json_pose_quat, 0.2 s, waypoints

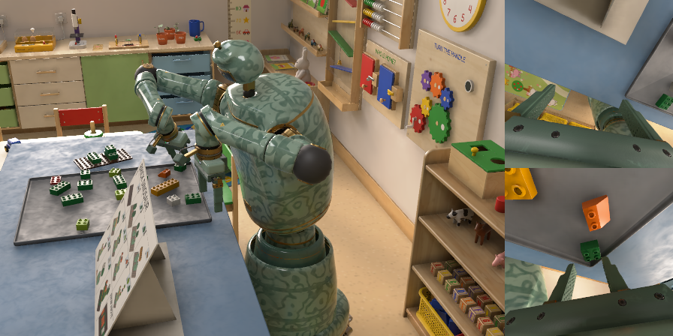R 328 -211 54, -36 -29 -89, 63 -78 0, 45. L 393 300 163, 0 0 -100, 0 -100 0, 110. Base. Camera 819 1597 893, -35 -83 -43, -92 39 0
{"right": {"position": [0.328, -0.211, 0.054], "rotation": [0.079, 0.916, 0.323, -0.225], "gripper": 0.045}, "left": {"position": [0.393, 0.300, 0.163], "rotation": [0.000, 1.000, 0.000, 0.000], "gripper": 0.110}, "base": [0.000, 0.000, 0.000]}

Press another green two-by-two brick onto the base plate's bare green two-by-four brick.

{"right": {"position": [0.333, -0.217, 0.045], "rotation": [0.081, 0.914, 0.326, -0.226]}, "left": {"position": [0.393, 0.299, 0.163]}}
